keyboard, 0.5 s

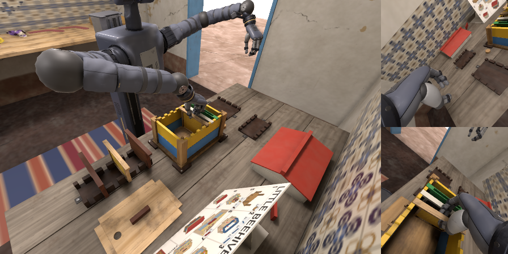R 31 482 612, -1 100 0, 71 0 71, 13, tips 15 32 124, 24 60 125, 6 59 125, -10 43 56, -22 42 51. L 345 337 1011, 0 100 0, -47 0 88, 21, tips 15 -29 124, 23 -65 125, 7 -65 125, -10 -40 66, -21 -39 59. Base. Camera 635, 3 67 74, 100 -4 0

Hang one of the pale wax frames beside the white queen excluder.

R> z5 thumb 0 -4 0 index 0 3 0 middle 0 4 0
